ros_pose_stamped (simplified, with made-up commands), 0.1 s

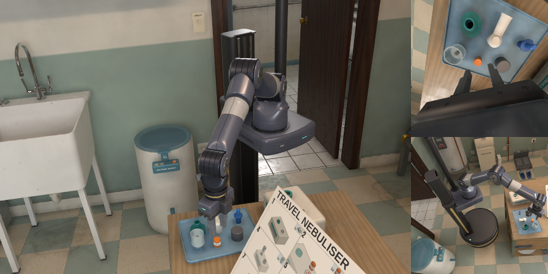R 438 -504 76, 0 0 -100, -33 94 0, 40. Base. Camera 1190 -926 834, -78 42 -47, 51 86 -7
pose: {position: {x: 0.4385, y: -0.5044, z: 0.0764}, orientation: {x: 0.170, y: -0.985, z: 0.001, w: 0.002}}
gripper: {position: 0.0402}
base: {forward: 0.0000, left: 0.0000, turn_left: 0.000}

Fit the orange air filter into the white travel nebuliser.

pose: {position: {x: 0.4386, y: -0.5045, z: 0.0704}, orientation: {x: 0.173, y: -0.985, z: 0.000, w: 0.003}}
base: {forward: 0.0000, left: 0.0001, turn_left: 0.000}
